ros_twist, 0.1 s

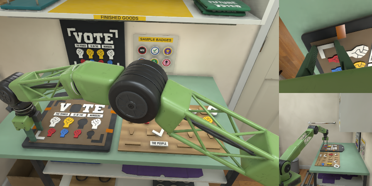R 1121 262 21, 0 0 -100, 50 -87 0, 47. Base. Camera 487 472 648, 42 -67 -61, -84 -54 2

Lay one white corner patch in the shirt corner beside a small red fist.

twist: {linear: {x: 0.000, y: 0.000, z: 0.030}, angular: {x: 0.00, y: 0.00, z: 0.00}}
gripper: {position: 0.047}
cmd_vel: {linear: {x: 0.000, y: 0.000}, angular: {z: 0.00}}
